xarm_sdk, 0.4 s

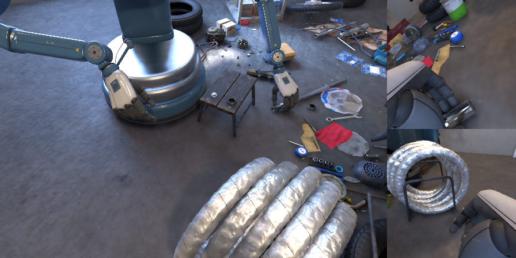R 519 -1 342, 2 56 -83, 100 0 2, 39, tips 21 24 176, 21 108 178, 9 61 105, -14 57 94, -30 55 84. L 291 691 23, 4 3 -100, -95 -32 -5, 41, tips 22 -35 177, 29 -97 178, 6 -98 178, -18 -98 173, -39 -102 155. Camera 1190 78 1002, -64 8 -77, 15 99 -3
right.set_servo_cartesian([519.3, -0.6, 342.3, 178.4, -33.9, 90.7])
right.set_gripper_position(244)
right.move_thumb(21.1, 24.1, 176.4)
right.move_index(21.5, 107.8, 178.3)
right.move_middle(9.0, 61.3, 105.1)
right.move_ring(-14.3, 56.8, 93.9)
right.move_little(-30.3, 55.5, 84.2)
left.set_servo_cartesian([290.7, 691.3, 22.9, -177.1, 1.0, -71.1])
left.set_gripper_position(256)
left.move_thumb(22.4, -35.1, 176.5)
left.move_index(29.5, -97.1, 178.2)
left.move_middle(5.8, -97.7, 177.7)
left.move_ring(-17.7, -97.9, 172.6)
left.move_little(-38.9, -101.5, 155.3)

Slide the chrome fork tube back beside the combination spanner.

right.set_servo_cartesian([519.4, -0.2, 342.6, 178.4, -33.9, 90.7])
right.set_gripper_position(246)
right.move_thumb(21.1, 24.2, 176.4)
right.move_index(21.5, 108.0, 178.5)
right.move_middle(9.0, 61.4, 105.2)
right.move_ring(-14.3, 57.6, 93.2)
right.move_little(-30.0, 55.8, 83.6)
left.set_servo_cartesian([292.3, 689.6, 21.3, -176.0, 1.1, -71.1])
left.set_gripper_position(116)
left.move_thumb(21.1, -39.7, 176.5)
left.move_index(29.5, -87.2, 178.2)
left.move_middle(5.8, -90.2, 177.7)
left.move_ring(-17.7, -89.8, 172.6)
left.move_little(-38.9, -93.0, 155.3)
